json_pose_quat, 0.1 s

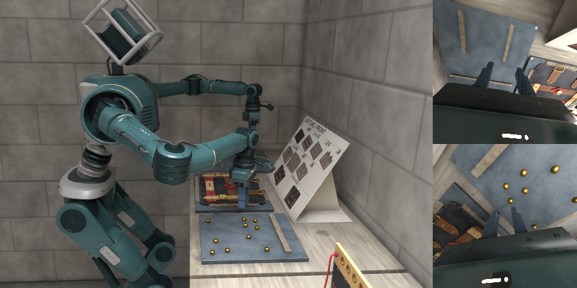R 445 -244 55, 0 1 -100, -42 -91 -1, 28. L 548 279 129, 0 -1 -100, 0 -100 1, 48. Base. Camera 289 -1296 539, 6 96 -27, 100 -6 2
{"right": {"position": [0.445, -0.244, 0.055], "rotation": [0.006, -0.977, 0.214, 0.000], "gripper": 0.028}, "left": {"position": [0.548, 0.279, 0.129], "rotation": [0.003, 1.000, -0.002, 0.000], "gripper": 0.048}, "base": [0.000, 0.000, 0.000]}

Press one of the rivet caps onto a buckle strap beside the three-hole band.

{"right": {"position": [0.446, -0.262, 0.045], "rotation": [0.002, -0.980, 0.197, 0.002]}, "left": {"rotation": [0.003, 1.000, -0.001, -0.001]}}
